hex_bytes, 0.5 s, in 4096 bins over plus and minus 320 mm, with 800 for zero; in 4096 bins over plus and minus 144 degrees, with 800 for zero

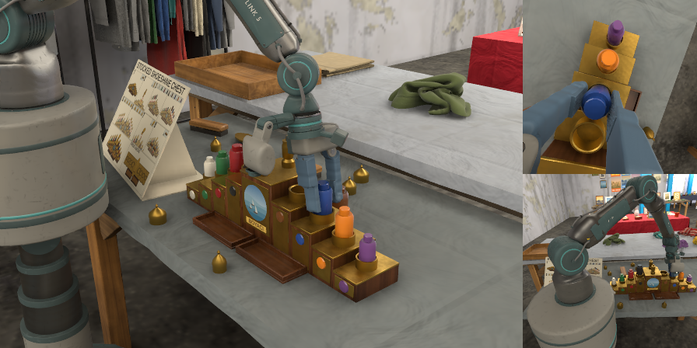R 88 492 1035, 11 98 -16, -81 0 -59, 37. Base. Camera 1340, -1 38 92, 100 3 0

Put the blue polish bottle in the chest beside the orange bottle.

8048057F980080080075A800800800
